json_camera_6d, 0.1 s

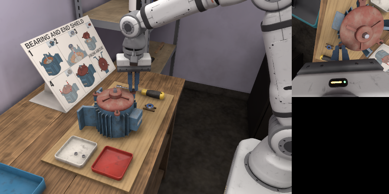R -44 -36 821, -4 82 57, -99 5 -14, 9. Camera 602, 5 -82 -57
{"arm": {"position": [-0.044, -0.036, 0.821], "rotation": [0.138, 0.570, -0.810, -0.990, 0.047, -0.135], "gripper": 0.009}}

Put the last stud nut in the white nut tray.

{"arm": {"position": [-0.045, -0.035, 0.820], "rotation": [0.554, 0.497, -0.668, -0.831, 0.289, -0.475], "gripper": 0.000}}
